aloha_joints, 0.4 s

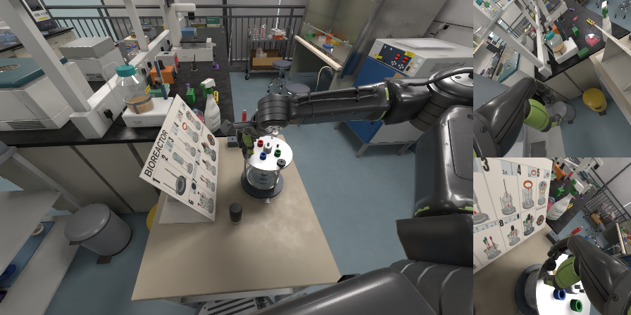R joints 110 47 -112 117 63 -64 75, 496 -157 188, 0 0 -100, 100 8 0, 37, tips 15 21 124, 24 73 126, 6 73 125, -10 40 66, -21 39 59. L joints 94 69 -42 102 81 -109 27, 424 387 425, 0 1 -100, -100 0 0, 32, tips 15 -23 124, 21 -71 125, 4 -70 125, -12 -71 121, -27 -72 109. Torso joints 462. Base. Head -15 46. Camera 101 -20 582, 67 -18 -72, -26 -97 0
[1.647, 1.197, -0.738, 1.784, 1.422, -1.899, 0.468, 0.33, 0.015, -0.023, 0.124, 0.021, -0.071, 0.125, 0.004, -0.070, 0.125, -0.012, -0.071, 0.121, -0.027, -0.072, 0.109, 1.920, 0.813, -1.948, 2.044, 1.096, -1.116, 1.303, 0.39, 0.015, 0.021, 0.124, 0.024, 0.073, 0.126, 0.006, 0.073, 0.125, -0.010, 0.040, 0.066, -0.021, 0.039, 0.059, 0.462, 0.000, 0.000, 0.000, -0.260, 0.803]

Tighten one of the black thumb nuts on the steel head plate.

[1.647, 1.197, -0.737, 1.785, 1.422, -1.899, 0.468, 0.33, 0.016, -0.024, 0.124, 0.021, -0.071, 0.125, 0.004, -0.070, 0.125, -0.012, -0.071, 0.121, -0.027, -0.073, 0.109, 1.920, 0.813, -1.948, 2.045, 1.096, -1.117, 1.303, 0.05, 0.015, 0.036, 0.124, 0.024, 0.060, 0.126, 0.006, 0.063, 0.126, -0.010, 0.040, 0.066, -0.021, 0.039, 0.060, 0.462, 0.000, 0.000, 0.000, -0.257, 0.803]
